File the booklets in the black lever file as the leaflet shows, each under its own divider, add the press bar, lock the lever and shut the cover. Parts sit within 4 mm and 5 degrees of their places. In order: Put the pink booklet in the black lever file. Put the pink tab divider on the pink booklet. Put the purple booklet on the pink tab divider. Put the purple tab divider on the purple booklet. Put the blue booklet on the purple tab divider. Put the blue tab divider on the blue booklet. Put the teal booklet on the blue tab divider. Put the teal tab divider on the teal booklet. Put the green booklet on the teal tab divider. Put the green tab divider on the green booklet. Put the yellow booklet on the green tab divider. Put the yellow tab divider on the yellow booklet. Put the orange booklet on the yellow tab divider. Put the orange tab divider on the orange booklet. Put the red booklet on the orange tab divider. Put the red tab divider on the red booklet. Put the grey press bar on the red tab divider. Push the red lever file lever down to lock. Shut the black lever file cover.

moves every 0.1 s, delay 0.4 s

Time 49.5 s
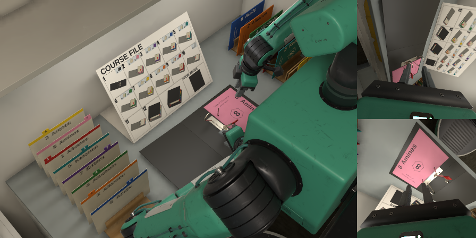C553 R553774490480597513505515401028e637676520 L529775440469568566452429551030e473753350

R509497502510483505500e528508490 L441481483487497493500
R508496502510484505500 L440481484487497493500
R508495502510484506500 L440484489487497493500
R508495501510484506500 L438487496486497494500
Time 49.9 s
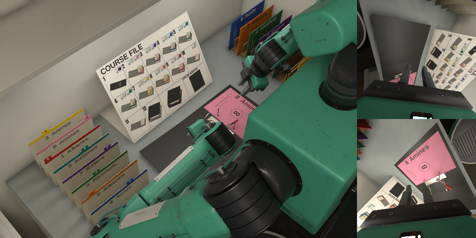C553 R556773492469593521523528407028e644678518 L508768434474581553444443560030e460744342

R509496502510484506500e527503486 L438492505486497496500
R509496502510484506500e528502485 L439496512486498497500
R509496502510483505500 L441499518487499498500
R508496501510483505500 L442501522487499498500
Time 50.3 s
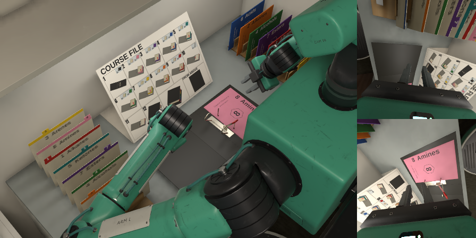C553 R560772493457587525542544421028e656680513 L482761429481592535436461567030e447729333

R509496501510484506500 L441503524487498499500
R509496501509485506500 L443502524487499499500
R508496500508486505500 L444502523488499499500
R506497500507488504500 L446501522488499500500
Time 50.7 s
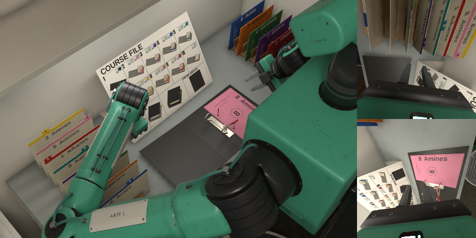C553 R563770494443578525557559443028e670679506 L453760437485598513433480572030e440718340

R505497499506491503500 L454501518490499500500
R503497499504494502500 L467501513493499501500
R502498499502497501500 L483500505
L495499500499500501500
